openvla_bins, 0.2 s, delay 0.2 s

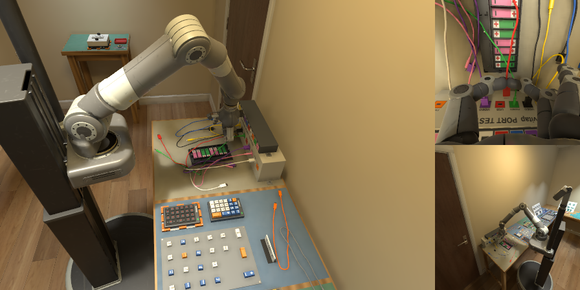R 39 -44 1251, -9 68 72, -22 -72 66, 0, tips 0 -12 158, 30 106 171, 0 8 161, -30 106 171. Base. Camera 1716, 7 -73 -68

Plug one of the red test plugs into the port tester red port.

134 135 135 128 128 128 0 128 129 128 128 127 129 128 127 127 128 127 129 128 128 128
